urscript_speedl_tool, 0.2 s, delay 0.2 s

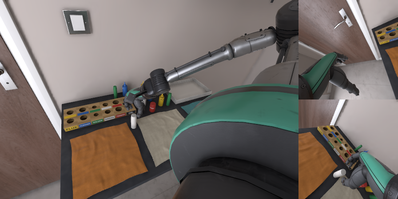R -32 414 420, 1 100 0, -71 0 71, 45, tips 15 17 124, 24 77 125, 6 77 125, -10 40 67, -22 39 60. L -358 330 128, 0 100 0, 77 0 -64, 96, tips 15 12 123, 21 -106 124, 4 -106 125, -13 -107 122, -28 -104 102. Base. Head -50 35. Camera 522, 5 63 77, 100 -8 0

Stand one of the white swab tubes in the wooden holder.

speedl(in_tool([0.002, 0.001, 0.052, 0.00, 0.00, 0.00]), a=5) # right
rq_move(133) # right
set_thumb([0.000, 0.000, 0.000]) # right
set_index([0.000, 0.000, 0.000]) # right
set_middle([0.000, 0.000, 0.000]) # right
set_ring([0.000, 0.000, 0.000]) # right
set_little([0.000, 0.000, 0.000]) # right
speedl(in_tool([0.000, 0.000, 0.000, 0.00, 0.00, 0.00]), a=5) # left
rq_move(0) # left
set_thumb([0.000, 0.000, 0.000]) # left
set_index([0.000, 0.000, 0.000]) # left
set_middle([0.000, 0.000, 0.000]) # left
set_ring([0.000, 0.000, 0.000]) # left
set_little([0.000, 0.000, 0.000]) # left
set_base([0.000, 0.000, 0.00])
set_head([0.00, 0.00])
